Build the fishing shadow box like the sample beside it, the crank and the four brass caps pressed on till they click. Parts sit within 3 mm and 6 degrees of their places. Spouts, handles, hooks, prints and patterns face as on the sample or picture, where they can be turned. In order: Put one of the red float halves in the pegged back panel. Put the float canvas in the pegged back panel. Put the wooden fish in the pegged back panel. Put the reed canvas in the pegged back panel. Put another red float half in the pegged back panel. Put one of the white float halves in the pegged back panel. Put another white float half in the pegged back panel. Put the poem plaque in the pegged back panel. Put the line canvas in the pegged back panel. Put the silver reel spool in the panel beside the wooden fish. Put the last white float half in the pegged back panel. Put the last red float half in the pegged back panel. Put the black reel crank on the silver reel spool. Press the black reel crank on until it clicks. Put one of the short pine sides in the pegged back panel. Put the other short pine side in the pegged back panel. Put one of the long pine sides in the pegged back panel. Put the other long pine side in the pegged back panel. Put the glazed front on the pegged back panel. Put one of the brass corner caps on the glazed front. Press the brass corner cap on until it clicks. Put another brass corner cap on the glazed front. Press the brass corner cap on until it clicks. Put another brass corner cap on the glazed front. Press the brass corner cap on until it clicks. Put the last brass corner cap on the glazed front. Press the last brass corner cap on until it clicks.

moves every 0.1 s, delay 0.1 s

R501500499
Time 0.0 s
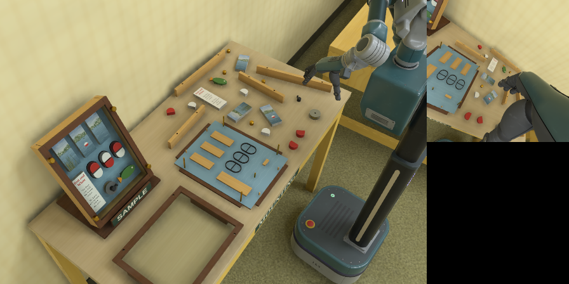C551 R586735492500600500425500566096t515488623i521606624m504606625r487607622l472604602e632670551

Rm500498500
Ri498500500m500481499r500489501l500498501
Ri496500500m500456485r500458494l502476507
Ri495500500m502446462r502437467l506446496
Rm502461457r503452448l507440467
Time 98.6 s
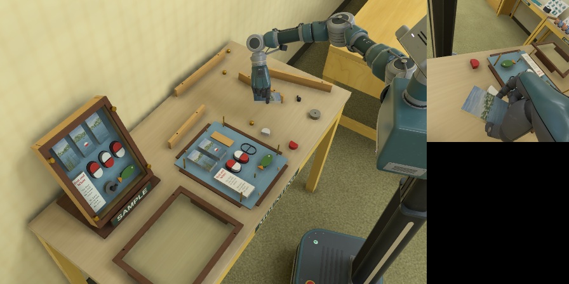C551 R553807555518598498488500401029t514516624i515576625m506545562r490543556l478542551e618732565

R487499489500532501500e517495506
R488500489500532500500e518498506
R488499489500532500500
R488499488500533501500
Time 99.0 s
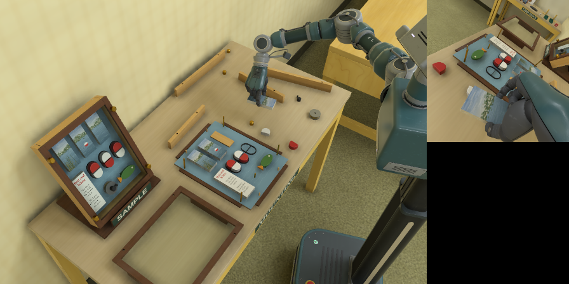C551 R548807551515598490447500415029t514516624i515576625m506545562r490543556l478542551e625730567

R488498489500533501500
R488498489500533500500
R488499489501532500500
R488500488501532500500e508491502
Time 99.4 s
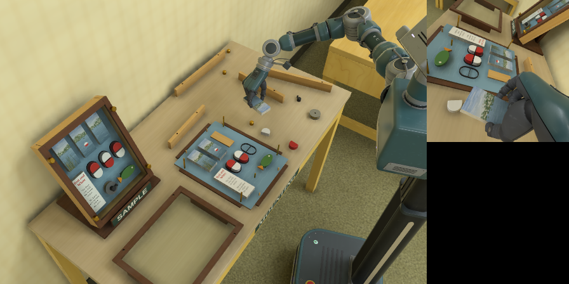C551 R542807547510598485415500447029t514516624i515576625m506545562r490543556l478542551e632728569

R488500489501532500500e503490501
R489499489500530501500e501489501
R490499490500527501500t502518497
R492499490500525500500
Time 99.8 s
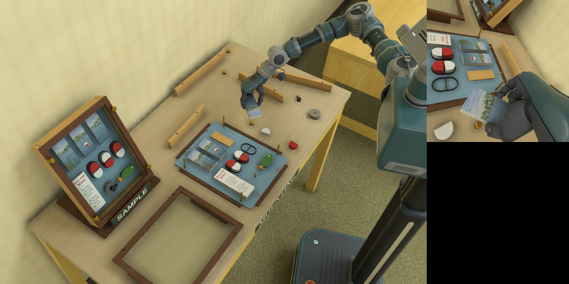C551 R537807543503599483401500485029t514516624i515576625m506545562r490543556l478542551e633724569

R491499490500525500500e497506499
R491499490500525500500e499513499
R490500491500528500500e496516498
R488499490500531501500
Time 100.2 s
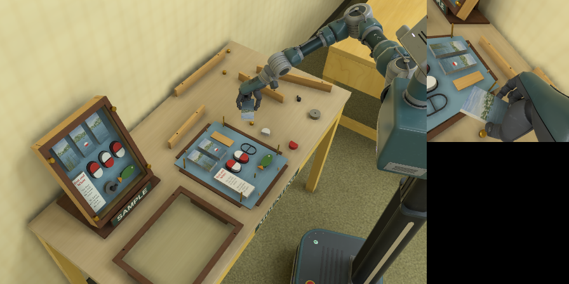C551 R533807539497598483402501519029t514516624i515576625m506545562r490543556l478542551e631728568

R487499488500533501500
R486498487500533501500
R486498487500533501500
R487500487500533500500
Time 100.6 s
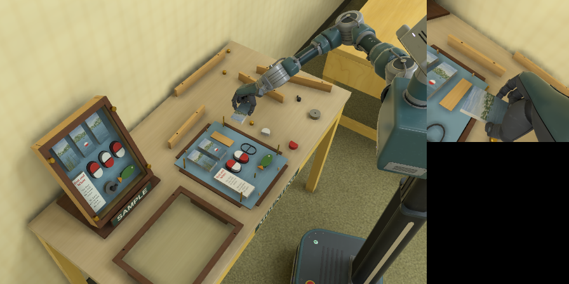C551 R528807535489598486420500560029t514516624i515576625m506545562r490543556l478542551e622734566

R487501487500533500500t503518497e462513484
R486501487501533500500e459512481
R486502487501533500500e458513477
R486504486500533500500
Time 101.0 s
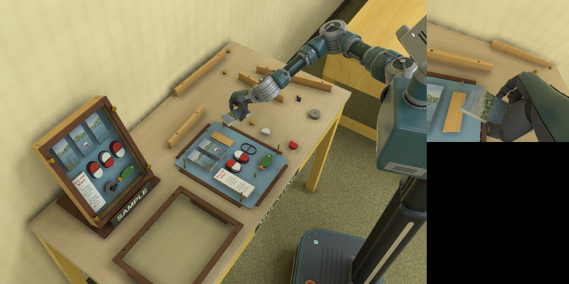C551 R521808531484598492455500589029t515516624i515575625m506545562r490543556l478542551e606739558

R487506486500533500500
R487508486500532499500e461512468
R487510487500532499500e462510466
R486512487500532500500e465512463
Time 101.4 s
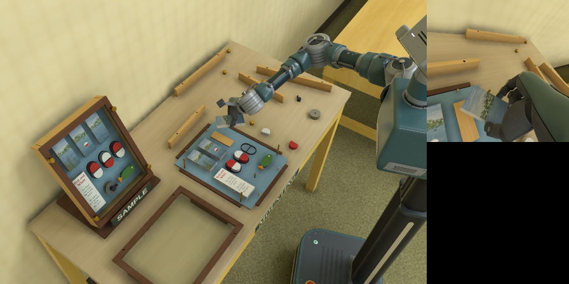C551 R516811526483599499498500600029t515516624i515575625m506545562r490543556l478542551e591745546

R488516488500533500500e470517461
R490519489500532500500e473518459
R493521492500530500500e476516460
R495522494500527500500
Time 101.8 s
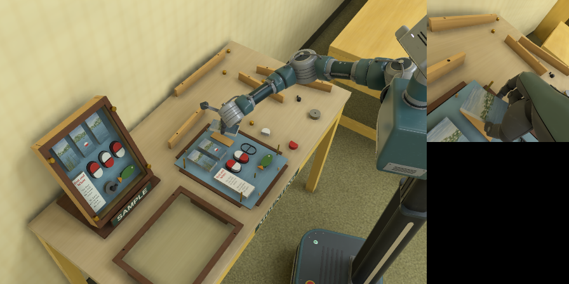C551 R511819522484599507541500591029t515516624i515575625m506545562r490543556l478542551e580751531

R497522496500520500500
R499522497501511500500
R501515498501505500500
R501506499
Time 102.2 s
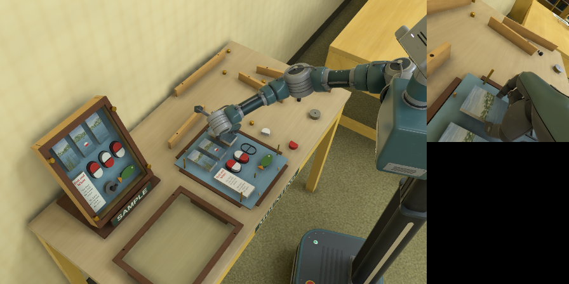C551 R510827522486599510558500581029t515516624i515575625m506545562r490543556l478542551e576756521

hold
hold
R500501500500498501500
R499503500501498501500t500518497
R500507500
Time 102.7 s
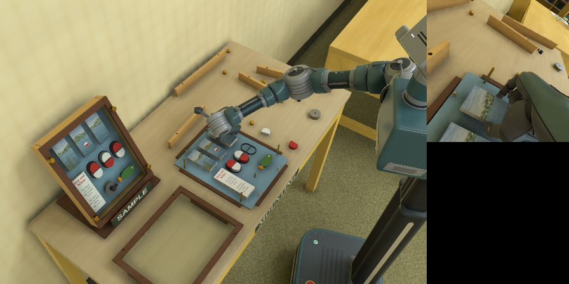C551 R510828522486598510558500582029t515516624i515575625m506545562r490543556l478542551e576756521

R500509498
R501509498
R501507499
R501508499
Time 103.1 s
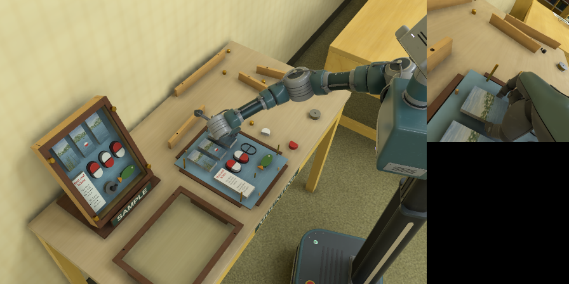C551 R510831522485598511557499582029t514516624i515575625m506545562r490543556l478542551e576757519

R501508499
R501507499500499500500
hold
hold
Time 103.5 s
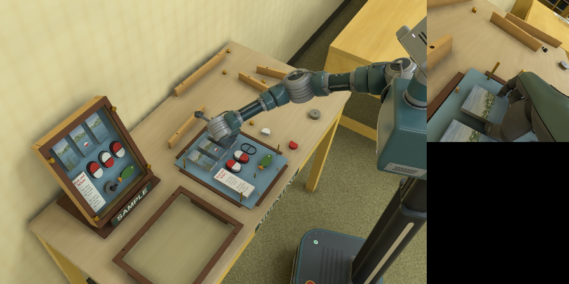C551 R510832522485598511557500582029t514516624i515576625m506545562r490543556l478542551e576758518

R501504499t501513498i502486498
R501502499t500504500i500495500
R501501499t500499500i500501500
R501500499500500500500t500499500i500501500
R501499499t500498500i500501500
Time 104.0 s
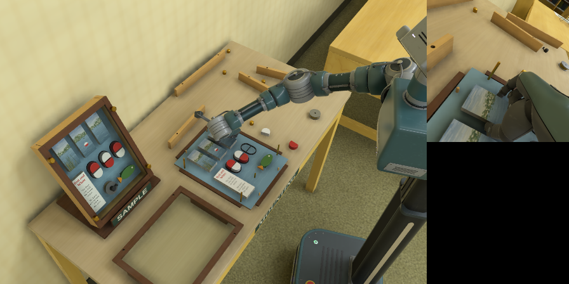C551 R509832522485598511557500582031t514515624i515578626m506545562r490543556l478542551e576758518

R502496499t500497500i500502500
R503487500t500494500i500506500m500499502r500499501l500499501
R506476502500498501500t500492500i500509500m500499506r500497503l500500503
R520473507500493500500t501494500m500500507r500498506l501498505e516488537
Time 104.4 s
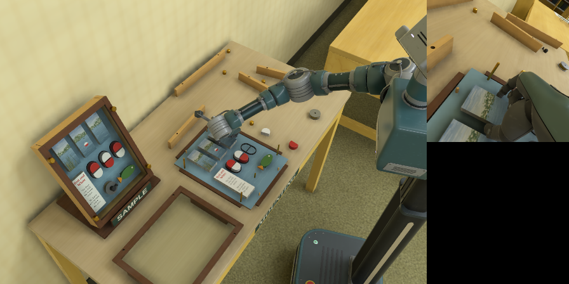C551 R510829522485598511557500582037t514511624i515582626m506544564r490542557l478541552e577757522

R537477514499486499500t501497500m500500506l500499503
R552486519499479498500m500500506r500500503l501498503
R558493521499474497500r500500502l501499503
R559498521500471497500r500500502e554485553
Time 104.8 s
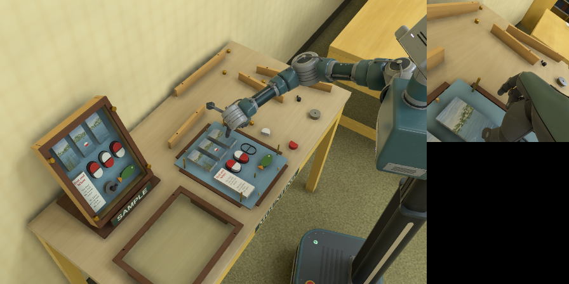C551 R525822528484599506537500593044t515506624i515587626m506544572r490540562l479539557e594752545

R557499520500470496500m500500501r500500502l500500502e556480547
R555500519500470496500r500500502e558478541
R553500519500469496500l500500501e560477534
R552501518500469496500r500500501
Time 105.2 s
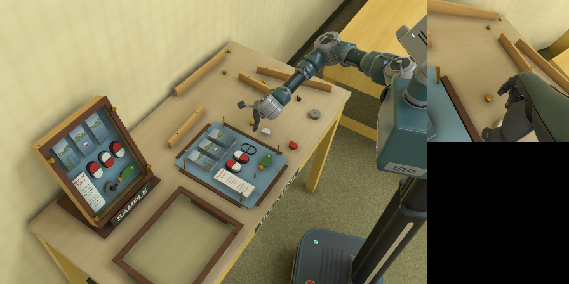C551 R548821536488599500497500600044t515506624i515587626m506544574r490540565l479539559e617744561

R552500518501469496500
R552500518501469497500
R552500518501469497500
R553500519502470497500
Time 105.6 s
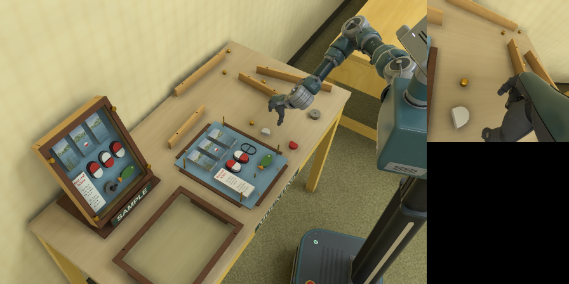C551 R569822543493600497455500589044t515506624i515587626m506544574r490540566l479539559e644733569

R555500519502470498500
R557500520502470498500
R558501520502472498500
R554504518502476499500
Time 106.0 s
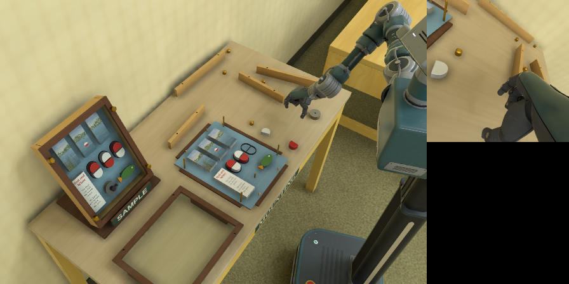C551 R591822551498600498423500563044t515506624i515587626m506544574r490540566l479539559e669718566

R546508516502481499500e534477487
R533514511501488499500
R520516506500494500500
R509513502
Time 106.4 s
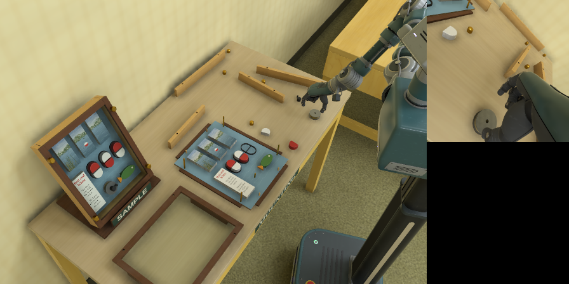C551 R608826557500600500410500544044t515506624i515587626m506544574r490540566l479539559e678712563

R502505500500499500500
hold
hold
hold
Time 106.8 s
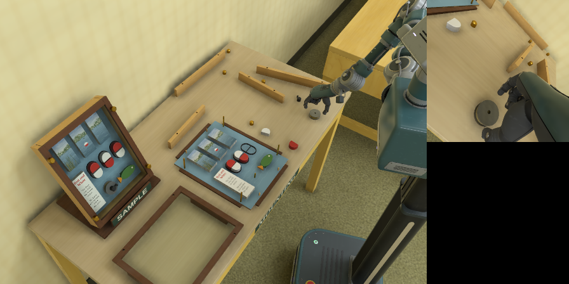C551 R609828558500600499409500542044t515506624i515587626m506544574r490540566l479539559e678713563

hold
hold
R499499500
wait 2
R499500499
hold
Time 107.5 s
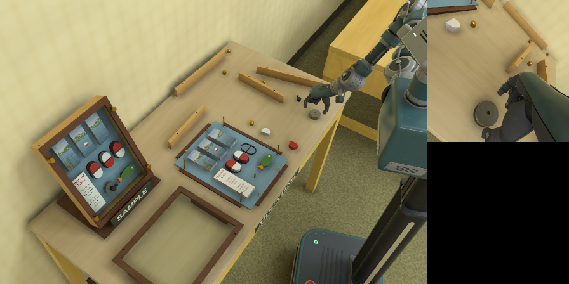C551 R609828558500600499409500543044t515506624i515587626m506544574r490540566l479539559e677713563

hold
R501503497t500505500i500496500
R502506496501500499500
R502510496t500505500i500496500
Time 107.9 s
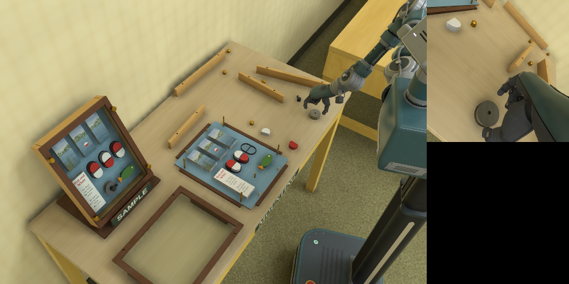C551 R609829557500600500410500543039t515510624i515584626m506544574r490540566l479539559e677714563

R501511497t500505500i500496500
R500509498i500495500
R499506499t500503500i500495500
R500504499t500503500i500495500
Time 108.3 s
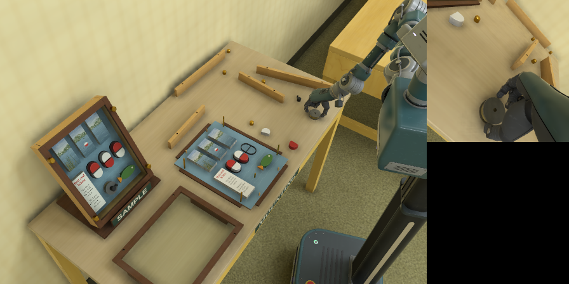C551 R610833557501600500409500542032t515514624i515579626m506544574r490540566l479539559e674716564

Rt500504500i500495500
R500500499t500504500i500494500
Rt500499500i500497500
Rt500504500i501494499
Rt501511499i502490498m500500497r500500498l500500498
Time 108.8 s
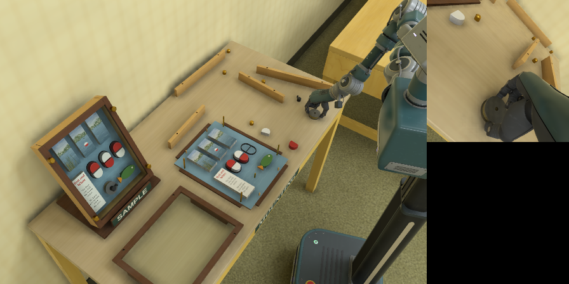C551 R610833557501600500410500543029t515515624i515575626m506544574r490540566l479539559e673717565

Rt501516498i501486497r500500497l501500497
Ri501487497m500500497r500500497
Rt501516497i501486497m500500497r500500497l501501497
Rm500500497r500500497
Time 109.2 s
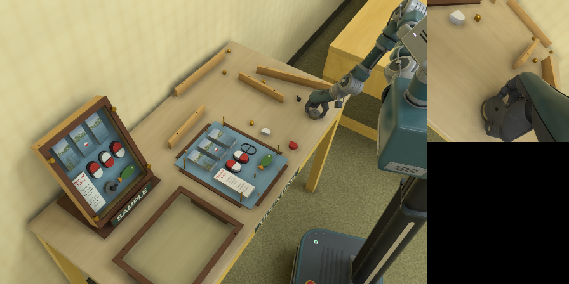C551 R610833557501600500409500543026t515517624i515573625m506544570r490540563l479539557e673717565

Rm500500497r500500497l500500498
Ri502485497m500500497r500500497l500500498
R501499498
Rm500500497r500501498l500501498
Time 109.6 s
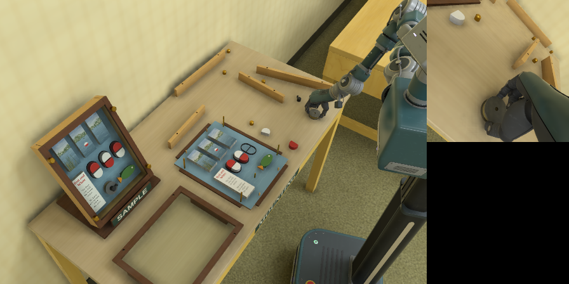C551 R610834557501600500409500543026t515517624i515573625m506544566r491540559l479540554e673716565

hold
hold
R499491499m500501498r499501499l500501499
R498482499
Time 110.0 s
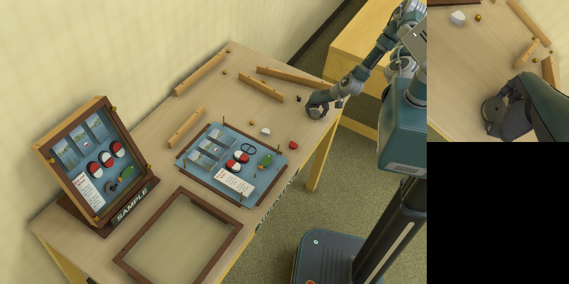C551 R610833556501600500409500542026t515517624i515573625m506544564r491541557l479541552e674716564

R493471495
R485466490r500501499
R470468482
R458476476
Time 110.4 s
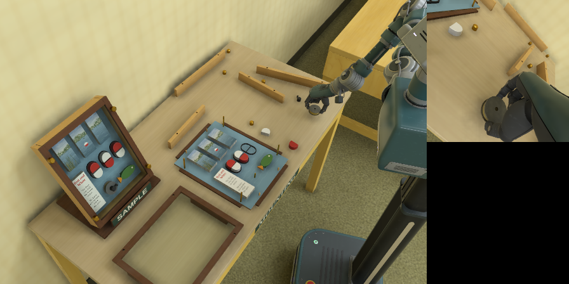C551 R606822554500600500410500543027t515517624i515573625m506545562r490542556l478541551e678711563

R449486471
R447494469
R446498467
R446499467500501500500
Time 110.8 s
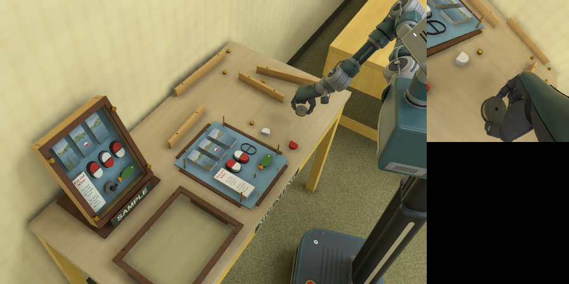C551 R586817543501600500409501542027t515517624i515573625m506545562r490542556l478541551e663722568

R448499465
R451499461
R454499457
R458499454500500500500e442527491
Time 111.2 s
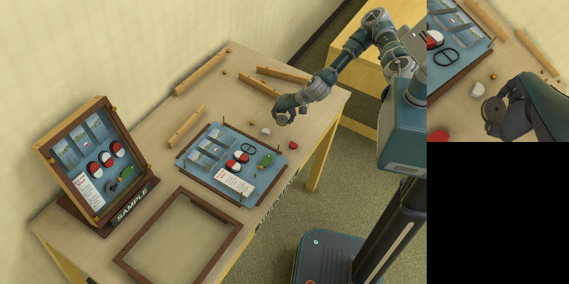C551 R565817529501600500410501543027t515517624i515573625m506545562r490542556l478541551e641735568

R462499451e442524487
R467499448e443522482
R473499444
R478499441
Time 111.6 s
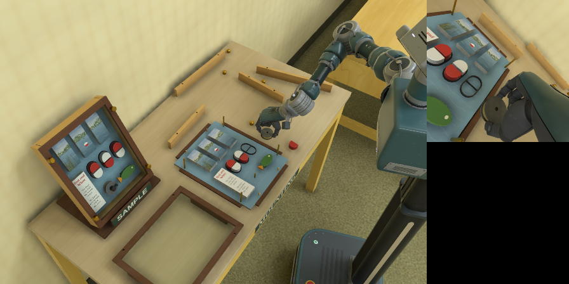C551 R550817510501600500410501543027t515517624i515573625m506545562r490542556l478541551e617745561

R482500440
R484502441e454521465
R486505446e460518465
R488508454e468516467
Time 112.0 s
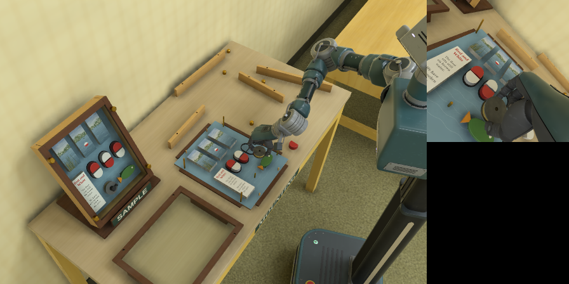C551 R542818487501600500410501543027t515517624i515573625m506545562r490542556l478541551e598754547

R492513468
R496515481
R499511492
hold
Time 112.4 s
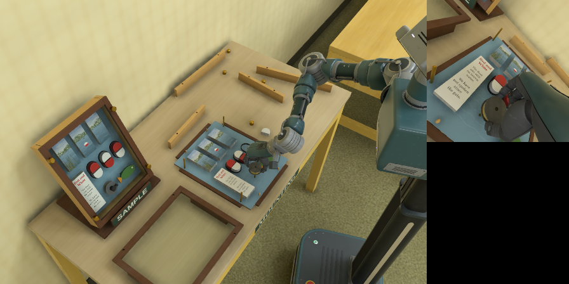C551 R539823475501600500410501543027t515517624i515573625m506545562r490542556l478541551e593759540

hold
hold
R501500499499500500500
R502501499
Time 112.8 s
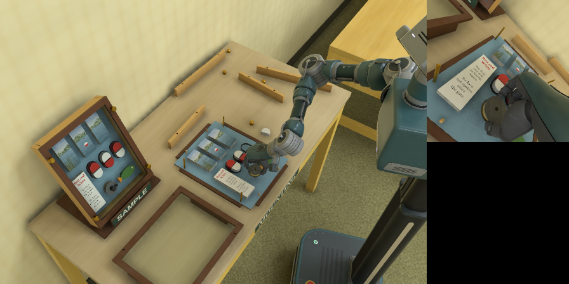C551 R539824475501600500410501543027t515517624i515573625m506545562r490542556l478541551e593760540

R503503499
R502505498
R501506499
R501506499
